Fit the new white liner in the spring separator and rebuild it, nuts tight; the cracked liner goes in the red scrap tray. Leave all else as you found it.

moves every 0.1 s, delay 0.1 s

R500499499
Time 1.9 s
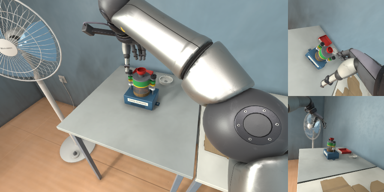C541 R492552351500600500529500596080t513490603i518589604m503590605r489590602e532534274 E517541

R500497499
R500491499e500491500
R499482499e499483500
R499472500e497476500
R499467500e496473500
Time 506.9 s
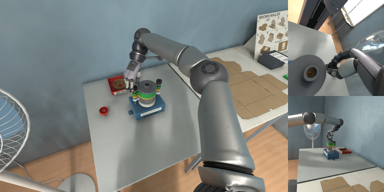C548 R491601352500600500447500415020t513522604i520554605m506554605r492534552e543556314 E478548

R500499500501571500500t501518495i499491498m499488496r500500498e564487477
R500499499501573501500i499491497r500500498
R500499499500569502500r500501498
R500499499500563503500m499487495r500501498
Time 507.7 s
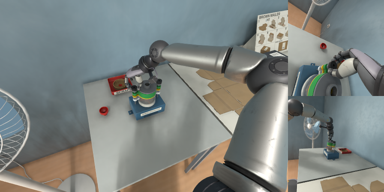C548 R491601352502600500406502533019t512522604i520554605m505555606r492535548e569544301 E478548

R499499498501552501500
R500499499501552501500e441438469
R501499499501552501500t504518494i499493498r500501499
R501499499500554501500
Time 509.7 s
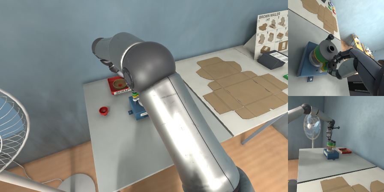C548 R491601352501600501597499475019t513522604i521554605m505554606r492536546e503535295 E478548

R499499499500490500500t500505499i499498500m500497499e504494498
R499499499500471500500t500499500i500501500m500501500
R500499500500452500500t500498500i500502500m500502500
R500499499499436500500t500497500i500503500m500502500e518461473
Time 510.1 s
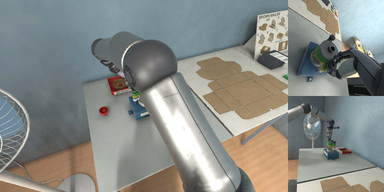C548 R491601352501600501599499485022t513521604i521555606m505555606r492536546e504533294 E478548

R500499499499429500500t500496500i500504500m500503500
R499499499499427500500t500495500i500505500m500507499r500499504e535463475
R499499498500427500500t500498500m500505499r500497505
R499499498500427500500i499502500r500498506e548475486
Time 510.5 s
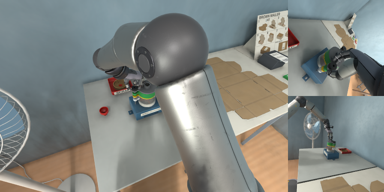C548 R491601353500600500583500555030t513517604i521560605m505559606r492536547e511521286 E478548

R498499497500427500500r500499505
R498500497500432500500r500500504e559490502
R498500498500438500500
R499500498500444500500
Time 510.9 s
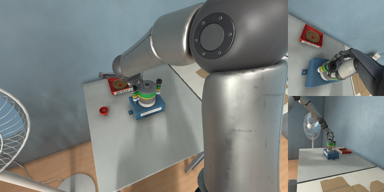C548 R491601353500600500518500598033t513516604i520562605m505562605r492534554e527514283 E478548

R499500499500448500500
R499499499500451500500
R499499500500452500500
R500499500500452499500
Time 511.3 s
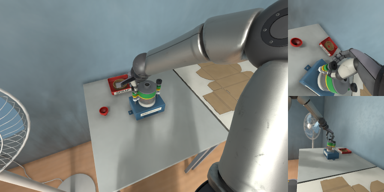C548 R490601352500600500459500591033t513516604i520562605m505562605r492534555e548518288 E478548

R501499501501452500500
R501499500501451500500
R501499500501451500500
R501499500500451500500
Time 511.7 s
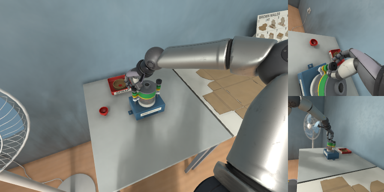C548 R490601352501600500418501558033t513516604i520562605m505562605r492534555e566536297 E478548

R501499500500450500500
R500499500500445500500
R499499499500439501500
R499500499500432501500e457522527
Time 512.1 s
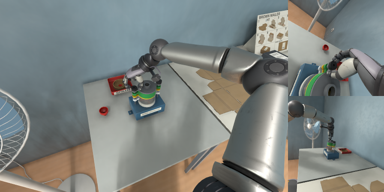C548 R491601352502600500400502506033t513516604i520562605m505562605r492534555e567548304 E478548

R498500499500429501500
R499500498499427500500
R498499498499430500500
R499498497499449500500
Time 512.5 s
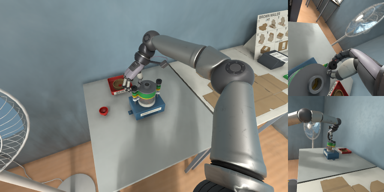C548 R490601352501600501423501436033t513516604i520562605m505562605r492534555e552554312 E478548

R499498498499471500500
R501498498500488500500
R501499499
hold
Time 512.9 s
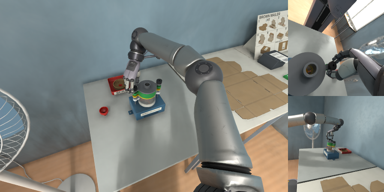C548 R490601352500600500459500409033t513516604i520562605m505562605r492534555e539556315 E478548

hold
hold
Rt500504500i500495500m500495500
hold
Rt500504500i500495500m500495500
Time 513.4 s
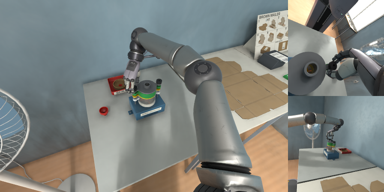C548 R491601352500600500459500409031t513517604i520561605m505562605r492534555e539556315 E478548

Rt500504500i500494500m500495500
Ri500494500m500495500
Rt499499500i500499500m500495500
Rt500504499i499497499m500499499
Rt501512497i499494498m500496498r500500498
Rt501518495i499491497m500494497
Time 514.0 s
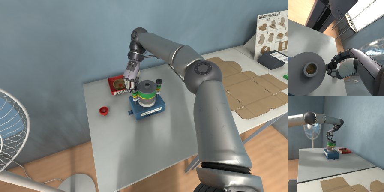C548 R491601352500600500459500409022t513521604i520555606m505555605r492534555e539556315 E478548

Rt501513497i499492498m500494498r500500497
R499499499500512500500t501513497i499491498m500493498
R499499499500535500500r500500498e536497495
R499499499501556500500r500500498
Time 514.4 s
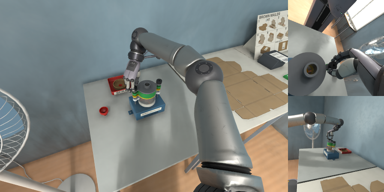C548 R491601352501600500454500411020t513522604i521554606m506555605r492534552e540556315 E478548

R500499499501568501500t502515496i498491497m499493497r500500498
R500499499500571501500t502517495i498490496m499492496r500500498
R500499499500570502500t503518494i498489496m499491496r500500498
R499499499500566502500t503519494r500501498e543483474
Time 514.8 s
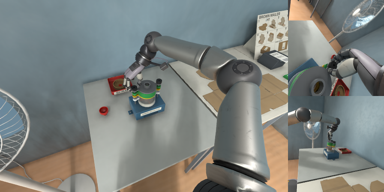C548 R491601352502600501407502463019t512523604i521554605m505555605r492534550e558553310 E478548

R499499499500559502500
R499499499500554502500r500501499
R499499499500551502500
R499499499501550501500e492457479
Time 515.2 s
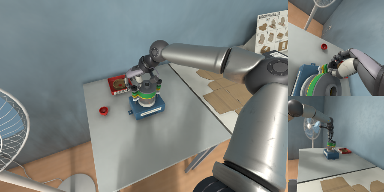C548 R490601352501600500404501528019t513523604i521554605m505555605r492535548e569546303 E478548

R499499499500549501500r500501499
R499499499500549501500
R499499499500549501500
R500498499501550500500e431445469
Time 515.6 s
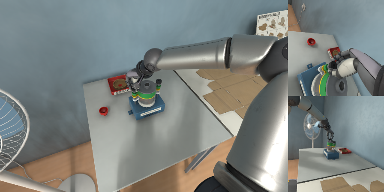C548 R490602352501600500432500574019t512523604i521554605m505555605r492536547e563531296 E478548

R500498499501550500500
R500498499501553500500
R500499499501559501500
R500499499501565500500e431494487
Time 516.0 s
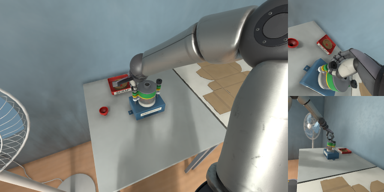C548 R491601352501600500482500598019t512523604i521554605m505555605r492536547e542516286 E478548

R499499499501570500500
R499499499501573500500
R499499499501574500500e448523511
R499499499501574500500
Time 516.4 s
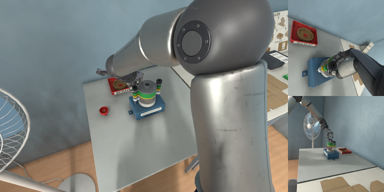C548 R491601353500600500556500583019t513522604i521554605m505554605r492536547e521515283 E478548

R499499499500575500500
R499499498500575501500e471541529
R499499498500575501500t505520494i497490497
R499499498500562500500
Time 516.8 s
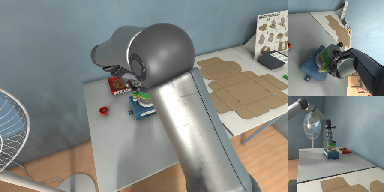C548 R491601352500600501599500515019t511522604i521553605m505555605r492536547e508526289 E478548

R499499498500539500500
hold
R499499498500506500500
hold
